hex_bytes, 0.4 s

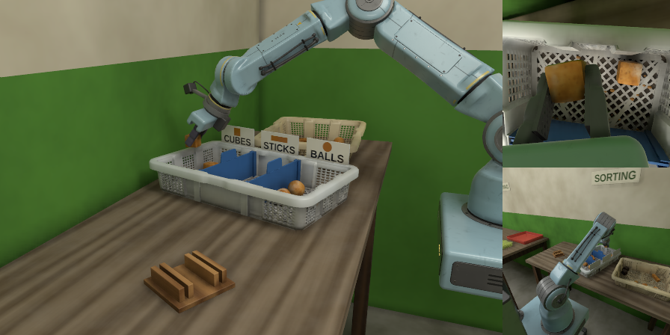R -137 262 1081, -54 82 21, 37 0 93, 28. Base. Camera 374, 0 30 95, 100 0 0

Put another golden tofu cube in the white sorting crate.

6317BFADF8008008009CF800800800
